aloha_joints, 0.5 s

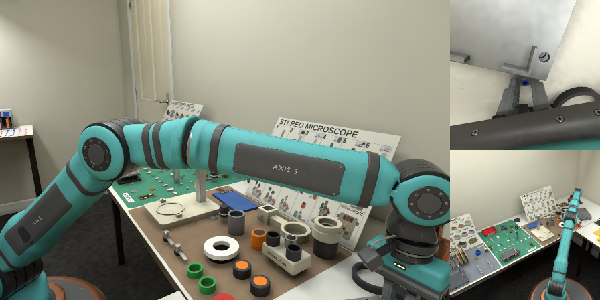R joints 97 43 54 0 83 -55, -56 -984 795, 0 1 -100, 66 75 0, 19. Base. Camera -507 -795 1182, 94 22 -24, 23 -97 0
[1.688, 0.750, 0.939, -0.001, 1.453, -0.966, 0.17, 0.000, 0.000, 0.000]

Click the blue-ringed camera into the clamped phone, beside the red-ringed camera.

[1.690, 0.747, 0.945, 0.005, 1.446, -0.969, 0.00, 0.000, 0.000, 0.000]
